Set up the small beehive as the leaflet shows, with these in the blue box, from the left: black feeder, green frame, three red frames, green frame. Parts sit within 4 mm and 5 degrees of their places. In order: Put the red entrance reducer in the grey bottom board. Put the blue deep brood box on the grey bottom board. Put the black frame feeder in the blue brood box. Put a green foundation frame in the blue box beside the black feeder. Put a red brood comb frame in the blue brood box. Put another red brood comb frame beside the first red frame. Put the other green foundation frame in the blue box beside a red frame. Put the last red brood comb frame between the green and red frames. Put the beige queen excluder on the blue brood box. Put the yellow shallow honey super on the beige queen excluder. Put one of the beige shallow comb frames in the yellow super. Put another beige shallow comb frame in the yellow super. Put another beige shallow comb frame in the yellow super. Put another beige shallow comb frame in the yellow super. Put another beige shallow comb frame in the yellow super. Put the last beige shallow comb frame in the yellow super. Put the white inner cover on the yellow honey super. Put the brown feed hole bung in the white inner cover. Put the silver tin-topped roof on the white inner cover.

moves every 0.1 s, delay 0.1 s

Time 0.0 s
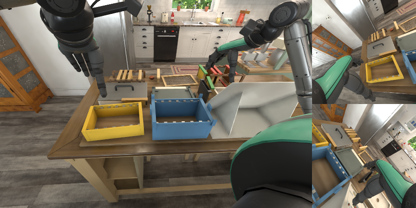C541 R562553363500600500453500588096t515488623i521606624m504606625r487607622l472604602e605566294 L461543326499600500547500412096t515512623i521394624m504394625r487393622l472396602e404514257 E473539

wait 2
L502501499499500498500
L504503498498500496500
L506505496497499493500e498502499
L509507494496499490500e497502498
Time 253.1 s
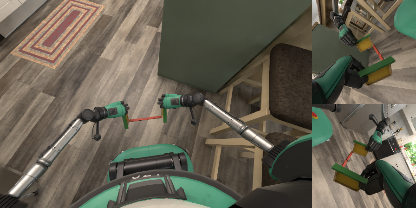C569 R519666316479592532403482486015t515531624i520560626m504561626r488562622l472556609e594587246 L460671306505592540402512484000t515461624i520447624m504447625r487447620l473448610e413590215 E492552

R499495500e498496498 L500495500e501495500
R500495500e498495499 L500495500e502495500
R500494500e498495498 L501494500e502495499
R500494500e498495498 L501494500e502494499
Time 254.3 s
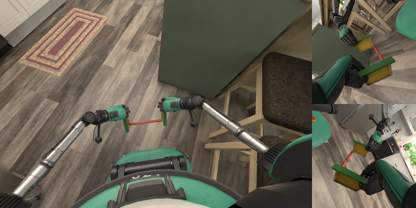C566 R518669321479592532403482486015t515531624i520560626m504561626r488562622l472556609e591590249 L460674310505592540402512484000t515461624i520447624m504447625r487447620l473448610e414592219 E492552

R499494499e498495498 L501494500e502495500
R500494500e498495498 L500494500e501495500
R500494500e498495499 L500494500e501494500
R499494500e497495499 L501494500e502494500
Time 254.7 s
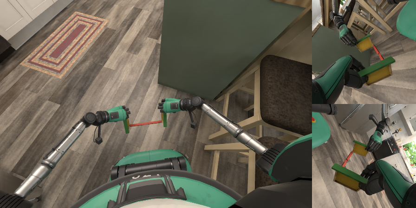C565 R518669322479592532403482486015t515531624i520560626m504561626r488562622l472556609e590590249 L459674312505592540402512484000t515461624i520447624m504447625r487447620l473448610e414592220 E492552

R499495499e497495498 L501494500e502495500
R500494500e498495498 L500494500e502495500
R500494500e498495499 L500495499e502495499
R500494500e498495499 L500495499e502495499
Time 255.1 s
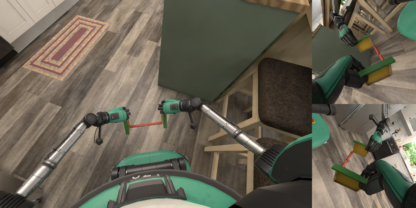C565 R518670323479592532403482486015t515531624i520560626m504561626r488562622l472556609e589591250 L459675313505592540402512484000t515461624i520447624m504447625r487447620l473448610e415593222 E492552

R500495500e498495499 L500495500e501495500
R500495500e498495499 L500494500e501495500
R500494500e498495499 L501494500e502495500
R500494500e498496498 L500495500e502495500
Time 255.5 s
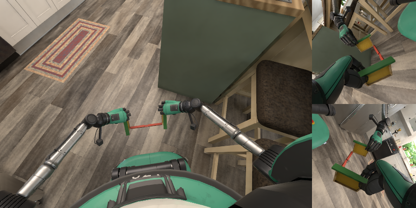C564 R518671324479592531403482486015t515531624i520560626m504561626r488562622l472556609e588592251 L459676314505592540402512484000t515461624i520447624m504447625r487447620l473448610e415593223 E492552

R499495500e498496499 L500495499e501496500
R499496500e498496499 L500495500e501496499
R500495500e498496499 L500496500e502496500
R500495500e499496498 L501496500e502496500
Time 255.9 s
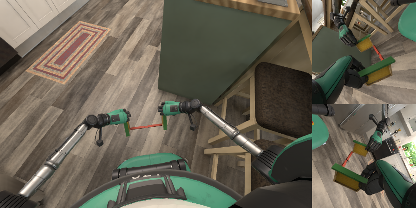C563 R517671326478592531403482486015t515531624i520560626m504561626r488562622l472556609e587592252 L459676315505592540402512484000t515461624i520447624m504447625r487447620l473448610e416594224 E492552

R500496500e499496499 L501495500e501496500
R500496500e499497499 L500496499e501496499
R500496500e498497498 L500496500e501497499
R500496499e498497498 L501496500e502497500
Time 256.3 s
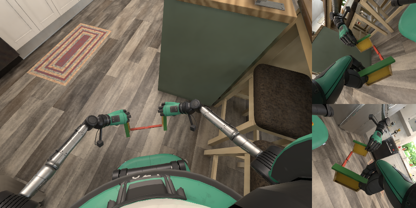C563 R517671326478592531403482486015t515531624i520560626m504561626r488562622l472556609e586593252 L459677316505592540402512484000t515461624i520447624m504447625r487447620l473448610e416594224 E492552

Re499497499 L500496500e502497500
R499497500 L500497500e501497500
R499497500 L500498500e501498500
R500496500 L500497500e501498499
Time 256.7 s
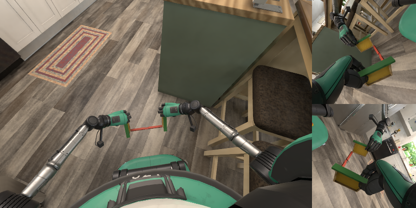C562 R517672327478592531403482486015t515531624i520560626m504561626r488562622l472556609e586593253 L459677317505592540402512484000t515461624i520447624m504447625r487447620l473448610e417594225 E492552

L500497499t502478490i501511495r500501500e501498499
R500498500
R499498500t504520493m501492496r500497499e497500498 L500498500
R500498500e497501497 Lt503479491i499509497m501509495
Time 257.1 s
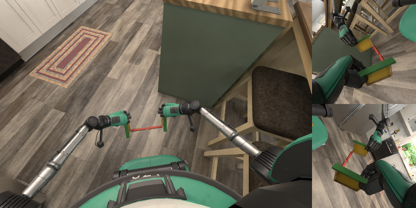C562 R517672327478592531403482486015t515531624i520560626m504561625r488561622l472556609e585593253 L459677317505592540402512484000t514461623i522447624m504447625r487447621l473448610e417595225 E492552

R500498500e498500498 L500498500
hold
hold
hold
hold
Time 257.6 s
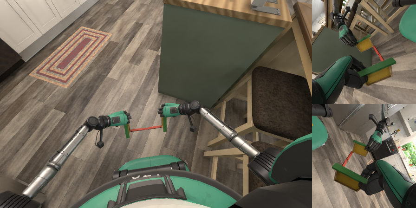C562 R517672328478592531403482486015t515531624i520560626m504560625r488561622l472556609e585594253 L459677317505592540402513484000t514461623i522446625m504447625r487447621l473448610e417595225 E492552

R498495500 L497495501
R495491500 L494491501
R491486501 L491486501500499499500
R489483502 L490483502
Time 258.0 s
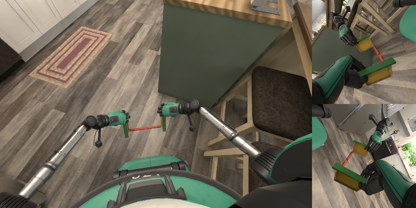C562 R515669328479592531403482486015t515531624i520560626m504560625r488561622l472556609e586593253 L456674317505592540402513483000t514461623i522446625m504447625r487447621l473448610e415594224 E492552

R488480503 L488481503500500499500
R487480503 L487480503t504479491
R486479503 L486479503500500499500
R486479503 L486480502
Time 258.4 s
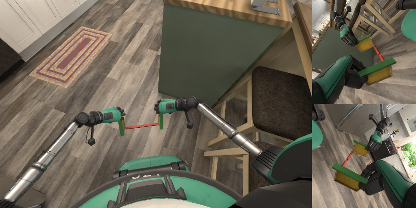C562 R510660329479593531403483486015t515531624i520560626m504560625r488561622l472556609e586593254 L451665318506591540402514483000t514461623i522446625m504447625r487447621l473448610e409591223 E492552

R487479503t502520494m500493497r500498500 L487480503
R488479503 L487479503500499499500
R489478503 L488478503
R489478503 L489478503500500499500
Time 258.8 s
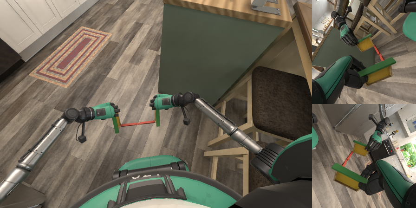C562 R504651330479593531403483486015t515530624i520560626m504560625r487561622l472556609e586592256 L445656319506591540403514482000t515461623i522446625m504447625r487448621l473448610e404588221 E492552

R490477503 L490478503
R491477503 L491477504500500499500
R493477503t503521493i500487495r500497499 L492477504
R494477503 L493477504500499499500t505479491r500502499
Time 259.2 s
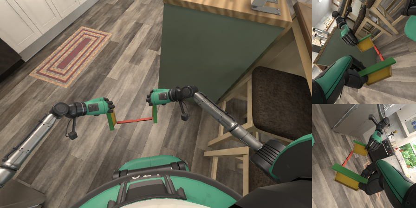C562 R501642331479593531403483486015t514530624i521560626m504560625r487561622l472556609e587591258 L441647321507591540403515483000t515461623i522446625m504447625r487448621l473448610e400584221 E492552

R494476504 L495476504
R495476504 L496476503500500499500
R496476504 L497476504i498511495
R496476504 L497476504
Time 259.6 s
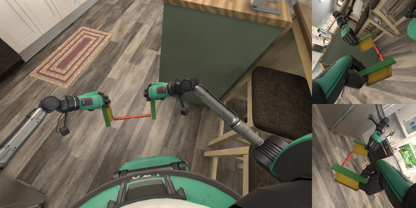C562 R499631333479593531403483486015t514530624i521560626m504560625r487561622l472556609e587590261 L439637323508591540403516482000t515461623i522446625m504447625r487449620l473448610e396581221 E492552

R496476504 L496476504
R496476504 L496476503
R496476503500500501500 L497476503
R497476503 L497477504
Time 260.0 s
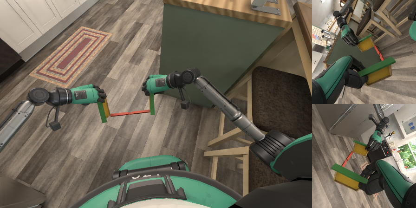C562 R497621335479593532403483486015t514530624i521560626m504560625r487561622l472556609e587589265 L437626324508591540403516482000t515461623i521447624m504447625r487449620l473448610e393578222 E492552

R497478503 L497479504
R497481503 L497482503
R497485502 L498485502
R498489502 L499488502
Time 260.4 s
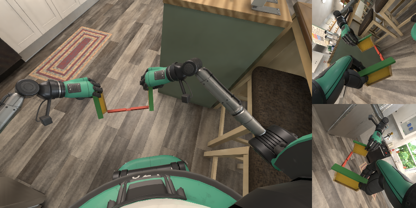C562 R496613336479592532403483485015t514530624i521560626m504560625r487561622l472556609e586588268 L436618325508591540403516482000t515461623i521447624m504447625r487449620l473448610e391576223 E492552

R499492501 L499492501
R499495500 L500495501
R499497500 L500497500
hold
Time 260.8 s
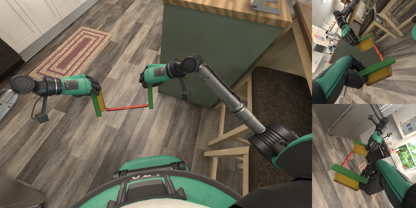C562 R496611336479593532403483485015t514530624i521560626m504560625r487561622l472556609e586587269 L436616326508591540403516482000t515461623i521447624m504447625r487449620l473448610e390575224 E492552

hold
hold
R500495501 L500495502
R500490503 L500490503
R499484505 L500484505
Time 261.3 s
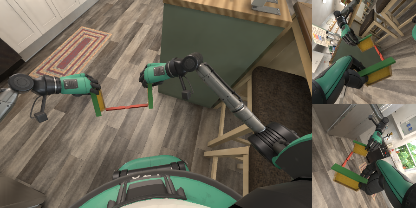C562 R496609337479592532403483485015t514530624i521560626m504560625r487561622l472556609e586587270 L435614326508591540403516482000t515461623i521447624m504447625r487449620l473448610e390574225 E492552

R498481507t504521493m500494497r501496499 L499480506
R499478507 L499478507
R499477508e493496511 L499477508
R498476508 L499476508
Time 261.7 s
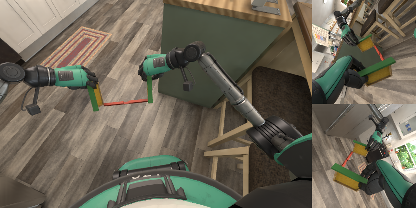C562 R495600340479592532403483485015t515530624i521560626m504560625r488561622l472556609e584585275 L435605330507591540403516482000t515461623i521447624m504447625r487449620l473448610e389573228 E492552

R499476508 L499476508
R499476507 L499477508
R498476508 L499476508
R499476508 L499476508
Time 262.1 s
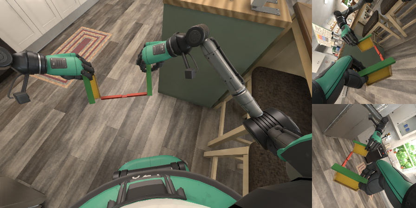C562 R494590343479592532403483485015t515530624i521560626m504560625r488561622l472556609e581582281 L434595333507591540403516482000t515461623i521447624m504447625r487449620l473448610e388571233 E492552

R499476508 L499476508
R500476508 L500476508
R500476508 L501476508
R500476508 L501476507
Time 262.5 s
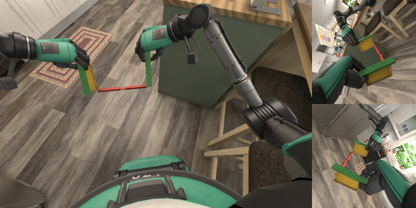C562 R494579347479592532403483485015t515530624i521560626m504560625r488561622l472556609e579578286 L434585337507591540403516482000t515461623i521447624m504447625r487449620l473448610e388568239 E492552

R501476507 L501476507
R501476507 L502476507
R502476507 L502476508
R502476508 L503476508
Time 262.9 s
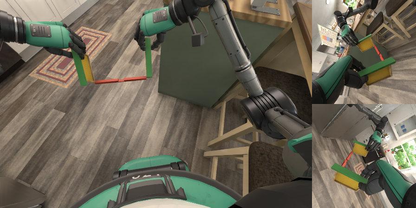C562 R495569350479592532403483485015t515530624i521560626m504560625r488561622l472556609e577574292 L434574340507591540403516482000t515461623i521447624m504447625r487449620l473448610e388566246 E492552

R502476508 L503476507
R503476507 L503476507
R503476507 L503476507
R502476507 L503477507
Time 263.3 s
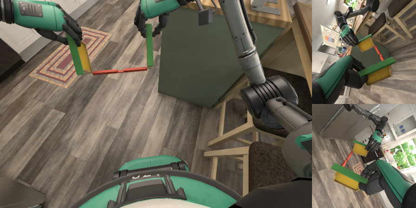C562 R496559353479592531403483485015t515530624i521560626m504560625r488561622l472556609e575568297 L436564343507591540403516482000t515461623i521447624m504447625r487449620l473448610e390563252 E492552

R502476508 L503476508
R503476507 L503476508
R503476507 L503476507
R504476507 L504476506
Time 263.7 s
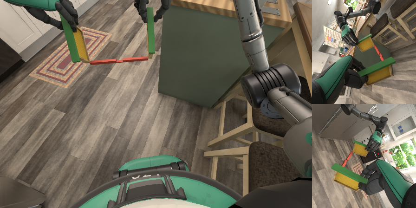C562 R497549356479593531403483485015t515530624i521560626m504560625r488561622l472556609e573562301 L437554347507591540403516482000t515461623i521447624m504447625r487449620l473448610e391558259 E492552

R504476507m500495498r500495498 L504476506
R504476506 L504476506
R504476505 L505476506
R504476505 L505476506
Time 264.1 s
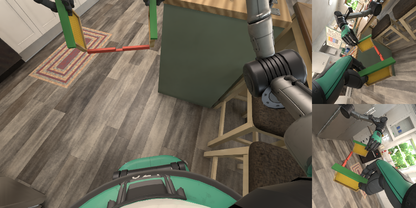C562 R499538359479592531403483485015t515530624i521560626m503560625r487560622l472556609e571555305 L438544349507591540403516482000t515461623i521447624m504447625r487449620l473448610e394553266 E492552

R505476505 L506476505
R506476505 L506475505
R506476505 L506475504
R505475504 L506476504t506478491r501500500
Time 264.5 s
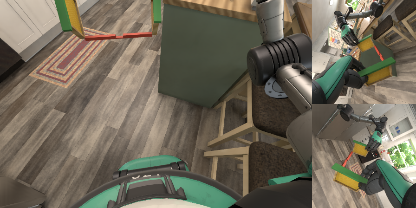C562 R501528361478592531403483484015t515530624i521560626m503560625r487560622l472556609e570547308 L441533352507591540403515482000t515461623i521447624m504447625r487449620l473448610e396547272 E492552

R505476504 L506476504
R506476504 L506476504
R507476504 L507476504
R506476504 L507476504
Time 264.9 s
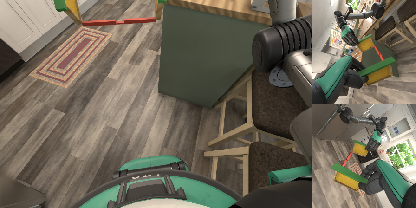C562 R504518363478593531403483484015t515530624i521560626m503560625r487560622l472556609e568539310 L443523354507591540403515482000t515461623i521447624m504447625r488449620l473448610e400540277 E492552

R506477504 L506476504
R505479503 L505479503
R504481503 L505481503
R504484502 L504485502
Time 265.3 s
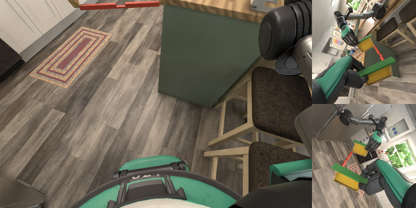C562 R506509365478593531403483484015t515530624i521560626m503560625r487560622l472556609e566531311 L446514356507591540403515482000t515461623i521447624m504447625r488448620l473448610e403534281 E492552

R503488502 L504488501
R502492501 L502492501
R501494501 L501494501
hold
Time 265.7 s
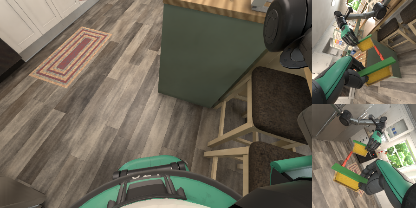C562 R507505365478593531403483484015t515530624i521560626m503560625r487560622l472556609e566528311 L447510356507591540403515481000t515461623i521447624m504447625r488448620l473448610e405531283 E492552

hold
hold
E503491
E511469
L501499500500500499500 E521441
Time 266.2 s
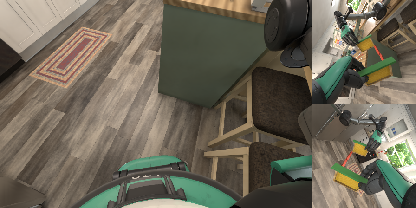C561 R507505365479592531403483485015t515530624i521560626m503560625r487560622l472556609e566528311 L447510356507591540403515482000t515461623i521447624m504447625r488448620l473448610e405531283 E492551

R500499499 E528422
L500499499 E528423
E520446
hold
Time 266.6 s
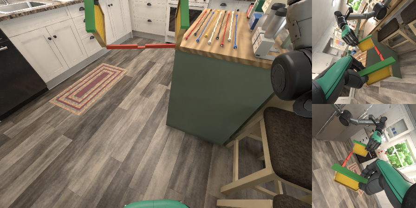C544 R522510359482592534402483495015t515530624i521560626m503560625r487560622l472556609e574533299 L461515357512591539402516493000t515461623i521447624m504447625r488448620l473448610e411536289 E499534

Rt502521493m501495498
hold
hold
hold
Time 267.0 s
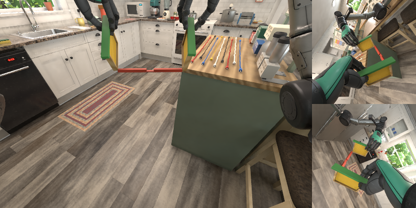C540 R525511358483592534402483498015t515530624i521560626m504561625r487561622l472556609e576534296 L464516357513591539401516495000t515461623i521447624m504447625r488448620l473448610e413537290 E500530

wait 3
B500500499
B500500498
B500500497
B500500496
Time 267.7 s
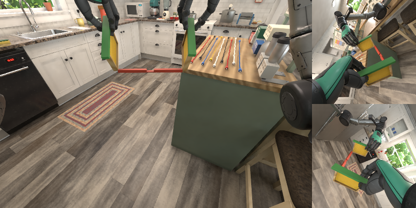C540 R525511358483592534402483498015t515530624i521560626m504561625r487561622l472556609e576534296 L464516357513591539401516495000t515461623i521447624m504447625r488448620l473448610e413537290 E500530

B500500495
B500500494
B500500493
B500500492
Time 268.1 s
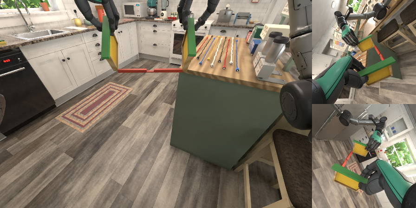C540 R525511358483592534402483498015t515530624i521560626m504561625r487561622l472556609e576534296 L464516357513591539401516495000t515461623i521447624m504447625r488448620l473448610e413537290 E500530

B500500491
B500500491
B500500490
B500500489
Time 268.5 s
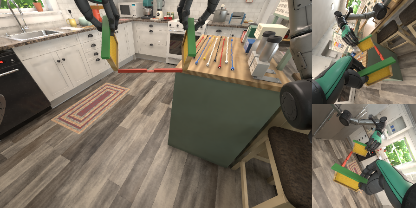C540 R525511358483592534402483498015t515530624i521560626m504561625r487561622l472556609e576534296 L464516357513591539401516495000t515461623i521447624m504447625r488448620l473448610e413537290 E500530

B500500488
B500500487
B500500486
B500500485
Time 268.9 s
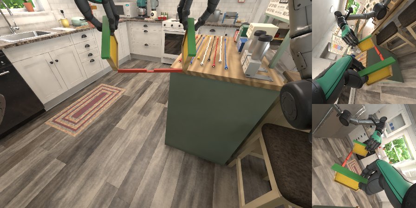C540 R525511358483592534402483498015t515530624i521560626m504561625r487561622l472556609e576534296 L464516357513591539401516495000t515461623i521447624m504447625r488448620l473448610e413537290 E500530

B500500485
B500500484
B500500483
B500500483
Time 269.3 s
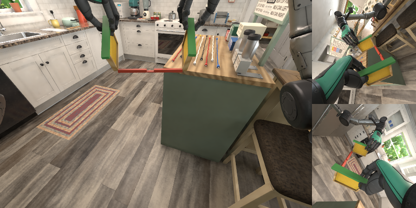C540 R525511358483592534402483498015t515530624i521560626m504561625r487561622l472556609e576534296 L464516357513591539401516495000t515461623i521447624m504447625r488448620l473448610e413537290 E500530

B500500482
B500500481
B500500481
B500500480
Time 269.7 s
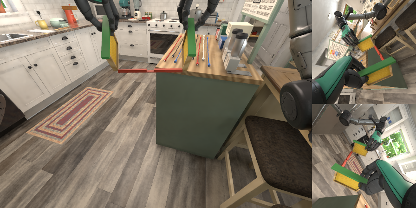C540 R525511358483592534402483498015t515530624i521560626m504561625r487561622l472556609e576534296 L464516357513591539401516495000t515461623i521447624m504447625r488448620l473448610e413537290 E500530

B500500479
B500500479
B500500479
B500500478
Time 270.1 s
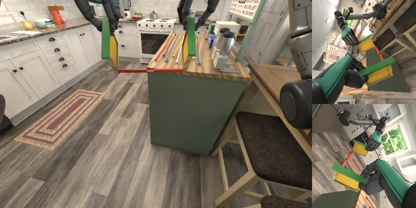C540 R525511358483592534402483498015t515530624i521560626m504561625r487561622l472556609e576534296 L464516357513591539401516495000t515461623i521447624m504447625r488448620l473448610e413537290 E500530

B500500478
B500500477
B500500477
B500500476
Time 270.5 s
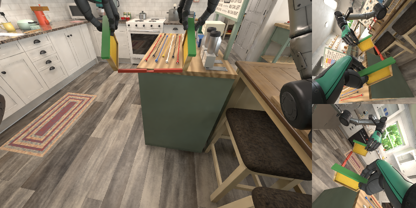C540 R525511358483592534402483498015t515530624i521560626m504561625r487561622l472556609e576534296 L464516357513591539401516495000t515461623i521447624m504447625r488448620l473448610e413537290 E500530

B500500476
B500500476
B500500476
Rt504521493m500496499r501495498 B500500475
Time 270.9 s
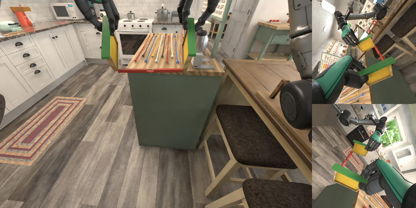C540 R525511358483592534402483498015t515530624i521560626m504561625r487561622l472556609e576534296 L464516357513591539401516495000t515461623i521447624m504447625r488448620l473448610e413537290 E500530

B500500475
B500500475
B500500475
B500500475
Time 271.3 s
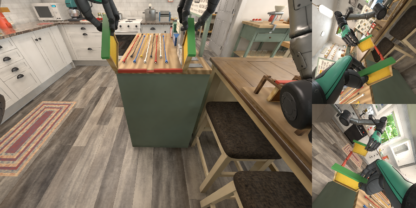C540 R525511358483592534402483498015t515530624i521560626m504561626r488561622l472556609e576534296 L464516357513591539401516495000t515461623i521447624m504447625r488448620l473448610e413537290 E500530

B500500475
B500500474
B500500474
B500500475
